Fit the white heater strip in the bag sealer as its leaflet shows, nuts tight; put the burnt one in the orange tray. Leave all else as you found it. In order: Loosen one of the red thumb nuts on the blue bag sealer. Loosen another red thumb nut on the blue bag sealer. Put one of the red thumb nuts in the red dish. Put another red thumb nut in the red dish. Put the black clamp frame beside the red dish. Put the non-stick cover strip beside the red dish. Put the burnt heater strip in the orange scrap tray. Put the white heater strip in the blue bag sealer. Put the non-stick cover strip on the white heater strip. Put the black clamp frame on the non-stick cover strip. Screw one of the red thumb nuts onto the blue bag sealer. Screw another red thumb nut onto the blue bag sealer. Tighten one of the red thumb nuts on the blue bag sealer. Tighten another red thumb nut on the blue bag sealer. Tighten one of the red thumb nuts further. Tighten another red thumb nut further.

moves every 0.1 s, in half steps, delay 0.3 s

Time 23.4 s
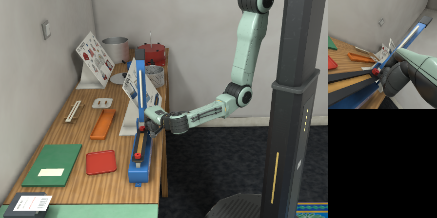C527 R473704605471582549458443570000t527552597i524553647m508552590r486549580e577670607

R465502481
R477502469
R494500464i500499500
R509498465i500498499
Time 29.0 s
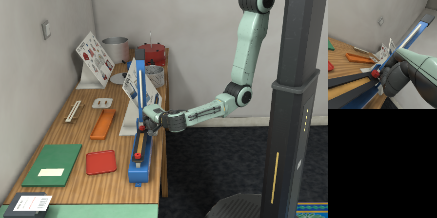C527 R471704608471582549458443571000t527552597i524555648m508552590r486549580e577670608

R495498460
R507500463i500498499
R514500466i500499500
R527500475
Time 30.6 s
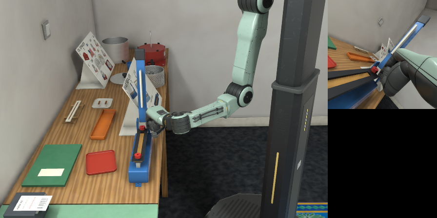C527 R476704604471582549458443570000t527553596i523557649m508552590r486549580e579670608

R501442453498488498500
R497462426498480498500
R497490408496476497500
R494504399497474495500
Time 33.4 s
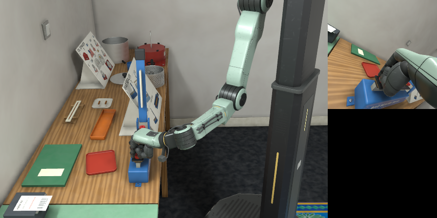C527 R463705547458586527426450545000t527553596i522562650m508552590r486549580e568663587

R538502515500502500500i500495498
R531504530
R516502536
R500502533
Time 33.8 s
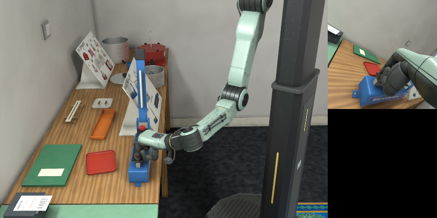C527 R469704544457586526426450545000t527552597i524555648m508552590r486549580e570664587

R487502528i500501500
R474502520
R468502510
R464502495i499503501
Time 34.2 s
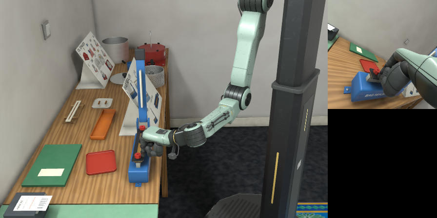C527 R471704552458587526427450546000t527551597i524553647m508552590r486549580e574667594

R466502477i499503501
R477502461i499504501
R492502456i499503501
R509500461
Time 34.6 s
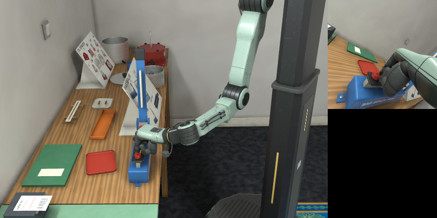C527 R465704554458587527427450546000t527552597i523556649m508552590r486549580e571666593

R522500470
R530498479i500497499
R536500492i500496499
R539500509
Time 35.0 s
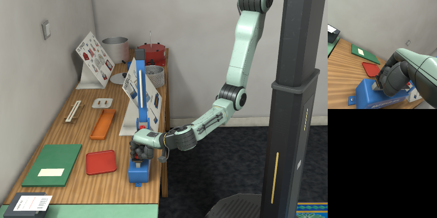C527 R464705547457586527427450546000t527553596i522563651m508552590r486549580e567664587

R538498525i500495499
R535498541i500493498
R526500556i499493498
R501500549i499499500
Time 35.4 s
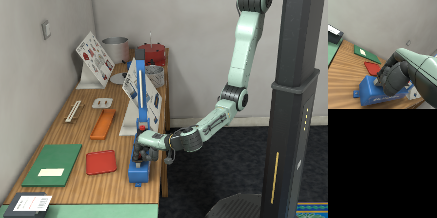C527 R468705544457587525426450545000t527553596i523566652m508552590r486549580e570664588

R478500532
R466506510i500501500
R466504496
R473502481i499502501
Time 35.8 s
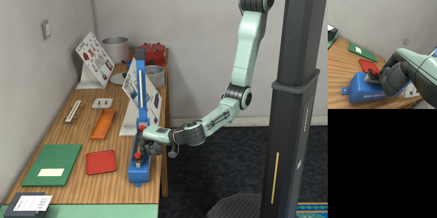C527 R471704553457586526427450546000t527553597i523556648m508552590r486549580e574667594

R481500472i499502501
R490500466i500502501
R501500462i500498499
R516502468i501495498
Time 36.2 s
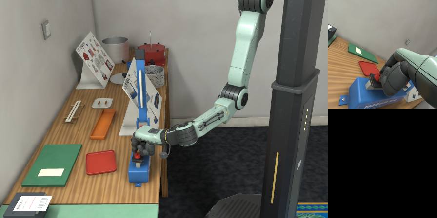C527 R464704552458586527427450546000t527553596i523560650m508552590r486549580e570666592

R529500477i500496499
R536500492i501495499
R535500507
R534502523i500494498
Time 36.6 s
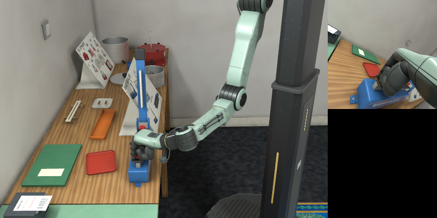C527 R464704545457586527427450546000t527553596i523560650m508552590r486549580e568663587

R528502534
R515502539
R503502537i499501500
R501504525i499502501
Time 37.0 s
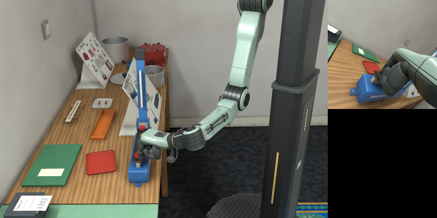C527 R471704547457586526427450546000t527552597i524555648m508552590r486549580e571665589

R504504511i500502501
R506500501
R504500499
hold
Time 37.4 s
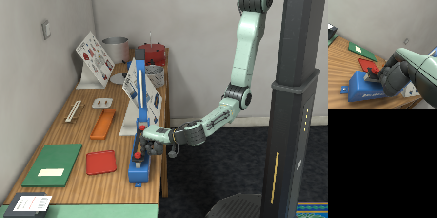C527 R472704553458587526427450546000t527552597i523556649m508552590r486549580e575667595

hold
R484502501
R465500502
R462500499
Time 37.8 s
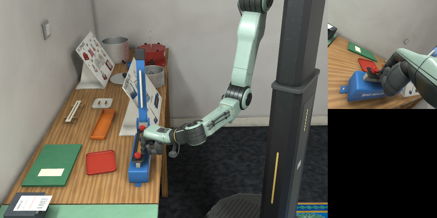C527 R472704554457586527427450546000t527552597i524557649m508552590r486549580e575667595

R465500489
R474500475
R484500466
R497500463i500499500
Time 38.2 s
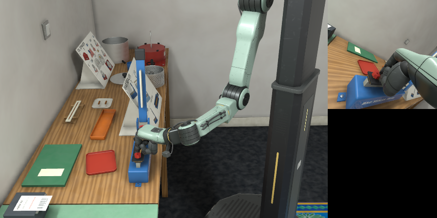C527 R466704554458586527427450546000t527552597i523558649m508552590r486549580e572666593

R511500465
R522500471i500497499
R530502479
R536502494
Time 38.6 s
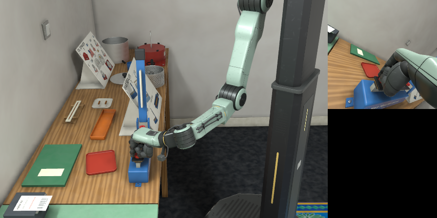C527 R463704548458586527427450546000t527553596i523560650m508552590r486549580e568664588

R537502509i500495498
R534502527i500495498
R524502535
R506500532i500498500
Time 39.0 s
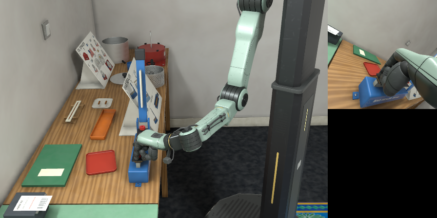C527 R468704544457586526427450546000t527553596i523558649m508552590r486549580e569664587

R493504529
R479504523i499502501
R473502515i499505502
R467500504
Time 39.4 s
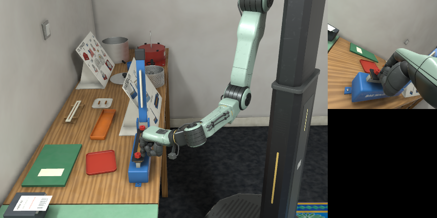C527 R471704552458587527427450546000t527552597i524552647m508552590r486549580e574667594

R462500487i499506502
R470502474i499504501
R484502465
R501500462
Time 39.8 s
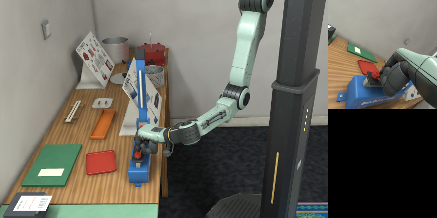C527 R466704554458587527427450546000t527552597i523557649m508552590r486549580e572666594

R513500464
R522500468
R531500473
R546502494
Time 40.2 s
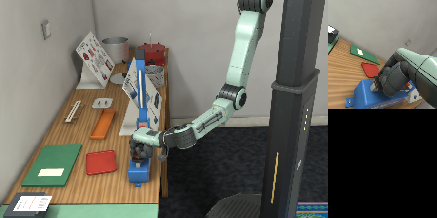C527 R463704548457586527427450546000t527553597i523560650m508552590r486549580e568664588

R551502520i500501500
R534504547i500502501
R508504554i500501500
R497504536
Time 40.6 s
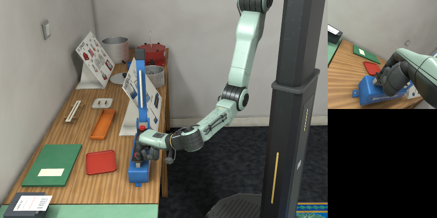C527 R470704545457586527427450546000t527552597i523557649m508552590r486549580e570664587

hold
hold
hold
hold
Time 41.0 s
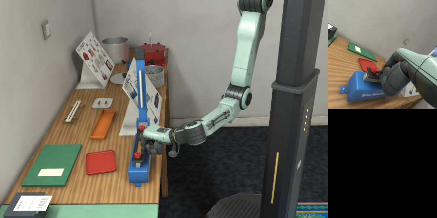C527 R472704554458587526427450546000t527552597i523556648m508552590r486549580e575667595

R502502500
R502502500
R502502500
R502502500
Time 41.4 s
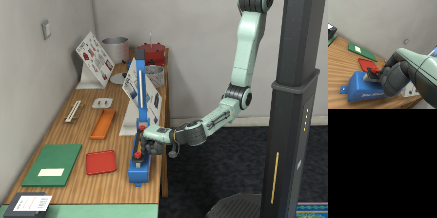C527 R472704554457586527427450546000t527552597i523556648m508552590r486549580e575667595

hold
hold
R502486498
R502470498
R502464498
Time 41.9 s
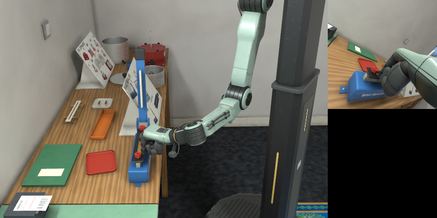C527 R472704554457586527427450546000t527552597i523556648m508552590r486549580e575667595

R502468498
R502482498
hold
hold
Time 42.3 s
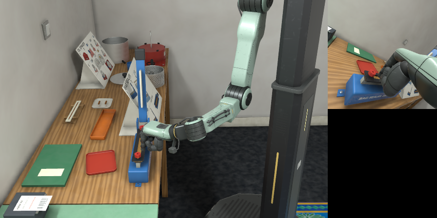C527 R472699554458587527427450546000t527552597i523556648m508552590r486549580e575667596

hold
hold
R500500498
hold
R502500498
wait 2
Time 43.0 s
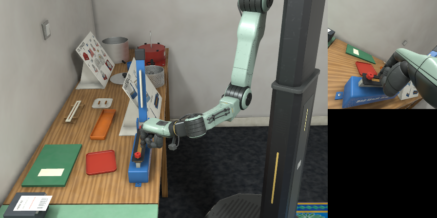C527 R472696554457586527427450546000t527552597i523556648m508552590r486549580e575667595

hold
Rt500501502i499506502
Rt499499520i497522505
Rt496480545i496545505
Rt494446549i497556500
Rt494441531i499548495
Rt497454507
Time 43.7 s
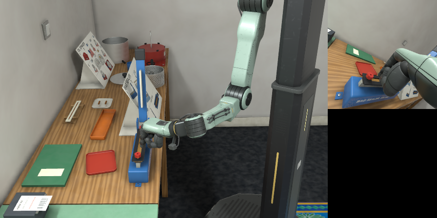C527 R472696554457586527427450546000t526553608i522569652m508552590r486549580e575667595

Rt499479497
hold
hold
R498494498497500495500t500506501i500497501
